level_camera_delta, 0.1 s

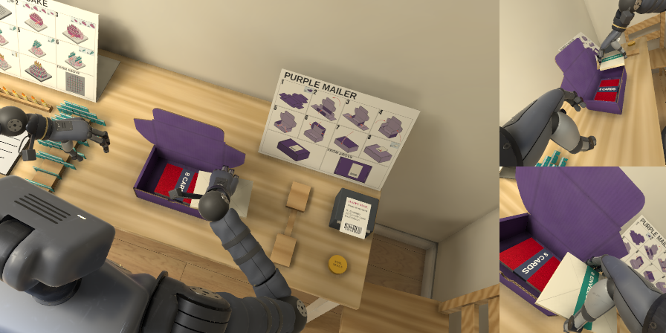R 3 1153 482, 0 100 4, 19 -4 98, 96, tips 15 -16 121, 21 110 122, 4 109 125, -13 109 120, -28 102 104. L -345 1089 563, 25 96 -8, -90 20 -38, 60, tips 15 -9 124, 23 -84 125, 6 -84 125, -10 -40 66, -21 -39 60. Base. Camera 1265, 8 89 44, 100 -9 0

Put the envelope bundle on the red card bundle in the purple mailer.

R439505527501509499499t497510502i499487504m501492501r501496501l500500500 L500500500500500500501t500500500i500500500m500500500l500500500 B500500500
